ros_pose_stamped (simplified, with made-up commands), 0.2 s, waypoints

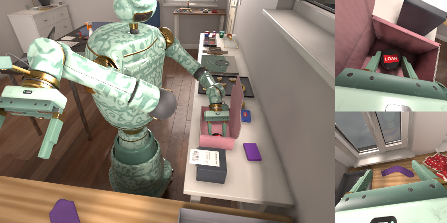R 262 -621 431, 31 -81 -50, -93 -37 1, 110. L 493 27 27, 32 -56 -77, -87 -49 0, 55. Base. Camera 644 -722 713, -39 70 -59, 88 48 -1
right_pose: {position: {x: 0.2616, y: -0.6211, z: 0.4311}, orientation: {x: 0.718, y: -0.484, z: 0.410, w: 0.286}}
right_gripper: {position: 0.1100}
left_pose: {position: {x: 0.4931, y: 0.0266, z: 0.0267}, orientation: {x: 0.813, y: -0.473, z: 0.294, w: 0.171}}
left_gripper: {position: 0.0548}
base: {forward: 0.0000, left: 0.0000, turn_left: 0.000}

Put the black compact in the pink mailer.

right_pose: {position: {x: 0.2615, y: -0.6209, z: 0.4312}, orientation: {x: 0.718, y: -0.484, z: 0.410, w: 0.287}}
left_pose: {position: {x: 0.4928, y: 0.0260, z: 0.0253}, orientation: {x: 0.813, y: -0.473, z: 0.295, w: 0.171}}
left_gripper: {position: 0.0490}
base: {forward: 0.0001, left: 0.0000, turn_left: 0.000}
